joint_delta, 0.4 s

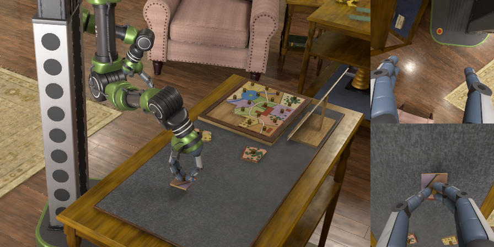R joints 53 -5 116 22 -78 148, 354 -514 868, 0 0 -100, -95 32 0, 2, tips 0 -10 146, 12 10 147, -12 9 147. L joints 0 -46 122 0 -107 0, 128 220 739, 16 0 -99, -99 0 -16, 126, tips 0 75 145, 12 -74 147, -12 -74 147. Torso joints 634. Base. Camera 345 -1796 1826, 0 85 -52, 100 4 6

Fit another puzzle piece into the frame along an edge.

R336430580522477469498t500503499i500497499m500497499 L499500500500500501500 B500500500
